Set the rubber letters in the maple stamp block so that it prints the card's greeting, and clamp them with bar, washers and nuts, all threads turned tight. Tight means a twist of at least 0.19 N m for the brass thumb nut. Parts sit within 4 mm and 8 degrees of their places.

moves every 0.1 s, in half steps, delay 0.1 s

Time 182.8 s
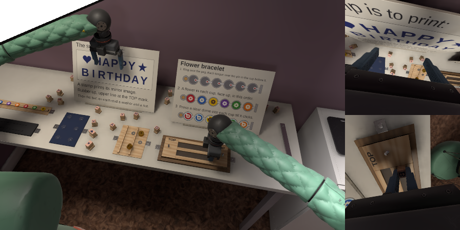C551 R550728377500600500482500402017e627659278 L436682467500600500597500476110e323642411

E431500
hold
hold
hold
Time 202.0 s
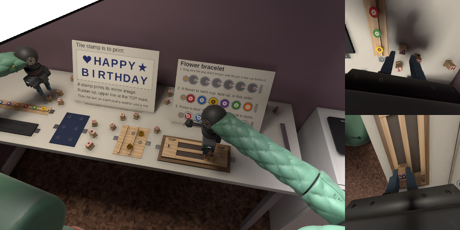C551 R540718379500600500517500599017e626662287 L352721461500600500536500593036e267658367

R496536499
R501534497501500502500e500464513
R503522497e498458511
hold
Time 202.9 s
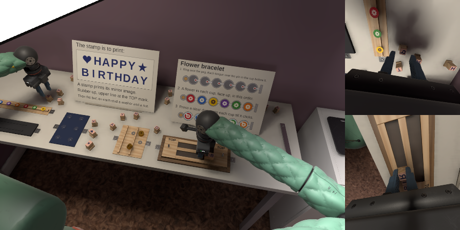C551 R538725379499600500518500598017e626659288 L352721461500600500536500593036e267659367

R501498497
R503498497
hold
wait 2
R506504498
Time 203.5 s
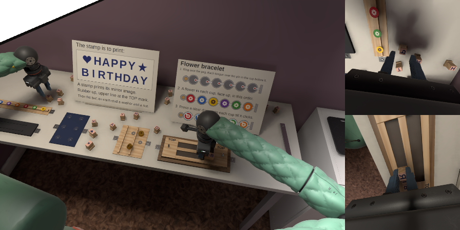C551 R539725379499600500518500598017e626659287 L352721461500600500536500593036e267659367

R508508497
R508510497
R504510499
R503508497
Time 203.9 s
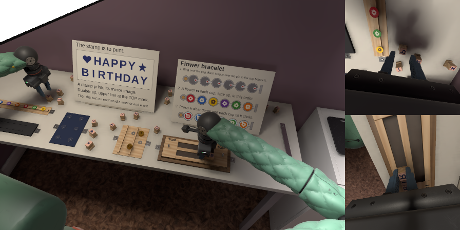C551 R540728379499600500518500598017e626659287 L352721461500600500536500593036e267659367

R503506497
R503502497
hold
hold
R501498497500500500519
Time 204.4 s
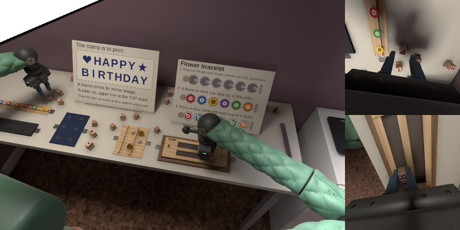C551 R540729379499600500518500598017e626660286 L352721461500600500536500593036e267659367

hold
hold
hold
R501498497
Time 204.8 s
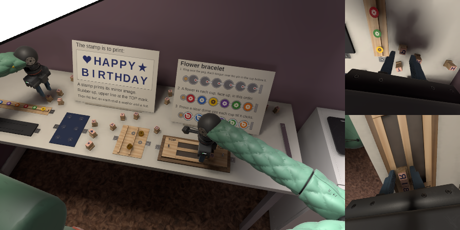C551 R540729379499600500518500598036e626660286 L352721461500600500536500593036e267659367

hold
R501492497
R501478497
R497466499
R494458500500498500500
R482466502500488500500
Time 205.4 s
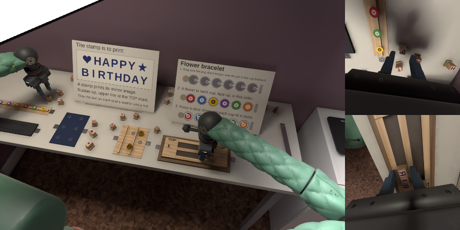C551 R540724379499600500517500598036e626658286 L352721461500600500536500593036e267659367

R462482507500474500500
R435494513500458500500e479496576
R408498521500444500500e471492600
R390498525500434500500e458494619
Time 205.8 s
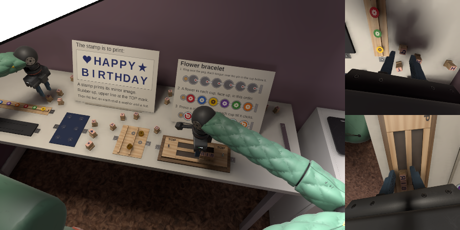C551 R529721381499600500494500600036e622656300 L352721461500600500536500593036e267658367

R381498524500428500500e448500627 Le509502507
R382494526501428502500e443500623
R383496524501428502500e434502622
R385498523503428501500e427504616
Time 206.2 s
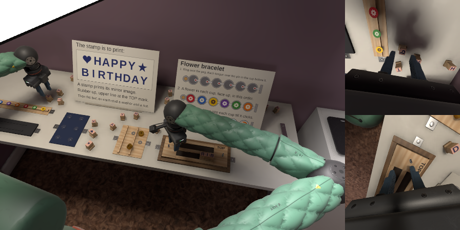C551 R501721388500600499438500579036e610656326 L352721461500600500536500593036e267658367

R382498526503426501500e417502618
R386500525500428500500e415506610
R380494527501426502500e407502606
R384498525501428502500e406506598 Le508500510
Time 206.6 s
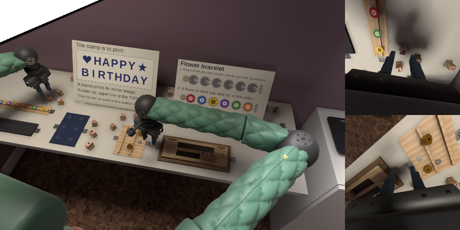C551 R475721395500600499406500534036e592655350 L352721461500600500536500593036e267659367

R384496525501428502500e399508592
R384492525503428501500e397502586 Le510492509
R385502523503428501500e391512580
R384494527503428501500e391504574
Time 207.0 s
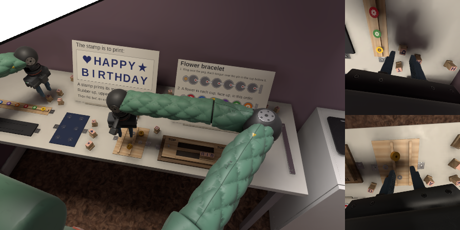C551 R449720401500600500402500479036e570655369 L352721461500600500536500593036e267658367

R386502525500428500500e388512566 Le508506510
R392496525501434502500e391506557
R405500520501440502500
R427494516503452501500
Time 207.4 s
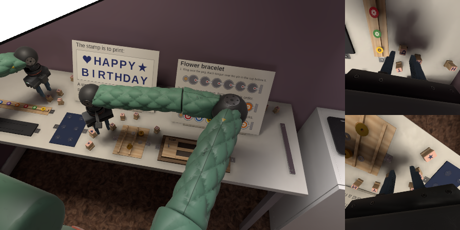C551 R427721406500600499421500439036e548655381 L352722461500600500536500593036e267659367

R454500508503468501500
R480502503501486502500
R494500500
R499498498500498500500
